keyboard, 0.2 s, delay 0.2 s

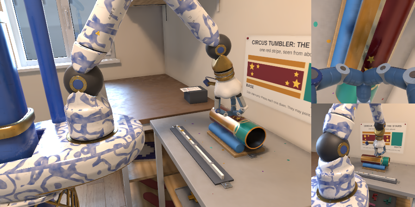R 254 298 715, 28 95 16, 96 -29 5, 0, tips 0 -8 132, 6 4 133, -6 4 132. Base. Camera 429, -2 32 95, 100 6 0

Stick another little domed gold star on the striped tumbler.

> a39 f12 w10 i1 e3 j2 z20
